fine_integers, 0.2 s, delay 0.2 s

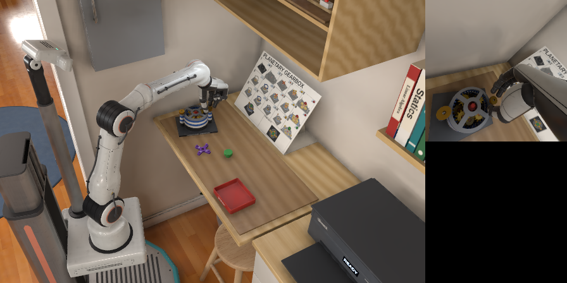R 557 438 109, 0 -1 -100, 68 74 -1, 34, tips 21 39 176, 34 94 178, 9 94 178, -14 58 94, -31 55 85. Base. Camera 215 -1037 1245, 18 73 -67, 97 -23 1
55740,43770,10904,11402,29209,-216,3375,2078,3870,17644,3355,9382,17786,885,9369,17797,-1397,5762,9353,-3066,5524,8465,0,0,0

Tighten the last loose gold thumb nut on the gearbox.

55850,43771,10871,4116,31158,-5,3399,2077,3848,17644,3357,9438,17786,883,9304,17796,-1399,5760,9307,-3041,5576,8431,5,-4,0
